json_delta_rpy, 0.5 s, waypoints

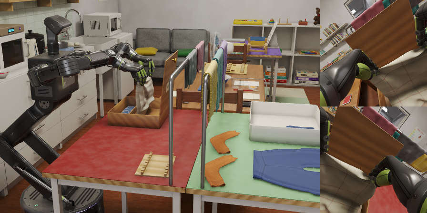R 563 -65 1012, 38 13 -92, 92 1 38, 0, tips 15 37 125, 21 50 125, 5 49 125, -12 46 122, -28 49 109. L 559 106 1015, 39 -12 -91, -92 0 -39, 0, tips 15 -35 126, 21 -48 125, 3 -48 126, -12 -47 122, -27 -49 109. Base. Camera 1121 -2053 1527, -22 93 -30, 97 23 -1

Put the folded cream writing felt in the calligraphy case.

{"right": {"position": {"x": 58.9, "y": -0.3, "z": -54.5}, "rotation": {"roll": 0.3, "pitch": -3.1, "yaw": -0.1}, "thumb": {"thumb_x": 2.1, "thumb_y": 18.5, "thumb_z": -7.0}, "index": {"index_x": -1.2, "index_y": -11.7, "index_z": -4.3}, "middle": {"middle_x": 0.2, "middle_y": -2.8, "middle_z": -1.3}, "ring": {"ring_x": 0.0, "ring_y": -0.1, "ring_z": 0.0}, "little": {"little_x": -0.1, "little_y": -0.1, "little_z": 0.0}}, "left": {"position": {"x": 61.5, "y": 0.2, "z": -54.0}, "rotation": {"roll": -0.1, "pitch": -3.1, "yaw": -0.1}, "thumb": {"thumb_x": 1.3, "thumb_y": -20.8, "thumb_z": -7.0}, "index": {"index_x": -1.3, "index_y": 9.0, "index_z": -3.2}, "middle": {"middle_x": 1.2, "middle_y": 5.5, "middle_z": -3.3}, "ring": {"ring_x": 0.0, "ring_y": 0.1, "ring_z": 0.0}, "little": {"little_x": 0.1, "little_y": -0.8, "little_z": 0.0}}, "base": {"forward": 0.0, "left": -0.1, "turn_left": 0.0}}
